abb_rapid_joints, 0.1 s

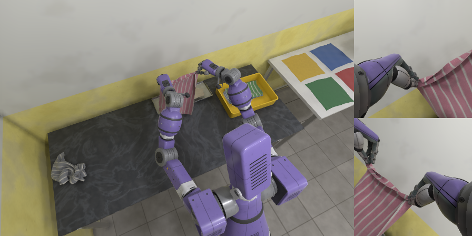R joints 97 15 -22 68 44 -62 -5, 741 -104 447, 53 26 -81, 73 35 59, 0, tips 15 39 125, 22 48 125, 3 47 125, -13 47 121. L joints 97 13 -31 77 11 -72 28, 737 118 450, 59 1 -80, -80 -1 -60, 0, tips 16 -40 125, 24 -53 126, 4 -49 125, -13 -47 122. Torso joints 462. Base. Camera 48 311 1308, 45 -18 -87, -37 -93 0
T_ROB_R: MoveAbsJ [97.1,15.1,-22.4,67.8,43.6,-61.8,-4.6], vmax, fine, tool0;
T_ROB_R: g_MoveTo 0.0;
T_ROB_R: Set_thumb [15.2,39.3,125.2];
T_ROB_R: Set_index [22.1,48.0,124.9];
T_ROB_R: Set_middle [2.7,47.0,125.1];
T_ROB_R: Set_ring [-13.0,47.0,121.4];
T_ROB_L: MoveAbsJ [96.6,12.6,-30.6,77.5,10.9,-72.4,27.6], vmax, fine, tool0;
T_ROB_L: g_MoveTo 0.0;
T_ROB_L: Set_thumb [16.1,-39.5,125.1];
T_ROB_L: Set_index [23.9,-52.5,126.4];
T_ROB_L: Set_middle [3.7,-49.4,125.1];
T_ROB_L: Set_ring [-12.6,-46.8,122.0];
Set_torso [462.1];
Set_base [0.0,0.0,0.0];

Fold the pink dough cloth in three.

T_ROB_R: MoveAbsJ [96.8,13.7,-23.0,61.7,44.4,-58.0,-8.2], vmax, fine, tool0;
T_ROB_R: g_MoveTo 0.3;
T_ROB_R: Set_thumb [17.7,63.5,115.0];
T_ROB_R: Set_index [19.5,35.6,119.0];
T_ROB_R: Set_middle [4.6,40.9,121.5];
T_ROB_R: Set_ring [-13.0,47.3,121.4];
T_ROB_L: MoveAbsJ [95.9,12.6,-32.7,72.2,11.4,-67.1,29.0], vmax, fine, tool0;
T_ROB_L: Set_thumb [17.5,-64.9,114.2];
T_ROB_L: Set_index [19.8,-36.8,119.6];
T_ROB_L: Set_middle [4.1,-42.6,121.0];
Set_base [0.0,0.1,0.0];
